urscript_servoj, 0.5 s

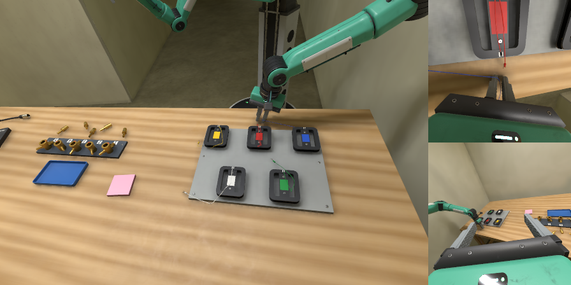R joints 25 29 8 114 -85 77 -26, 575 -231 405, 40 90 -16, 90 -42 -15, 110. L joints 56 67 -87 105 -105 57 -119, 496 356 19, 7 -19 -98, 36 -91 20, 11. Torso joints 716. Camera 1005 723 586, -40 -55 -74, -71 70 -13
servoj([0.4390, 0.4990, 0.1322, 1.9917, -1.4892, 1.3497, -0.4539]) # right
rq_move(0) # right
servoj([0.9813, 1.1611, -1.5214, 1.8331, -1.8380, 0.9887, -2.0743]) # left
rq_move(229) # left
set_torso([0.716])

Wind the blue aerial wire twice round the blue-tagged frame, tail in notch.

servoj([0.9959, 1.0681, -1.5112, 1.8175, -1.8741, 1.0302, -1.9939]) # left
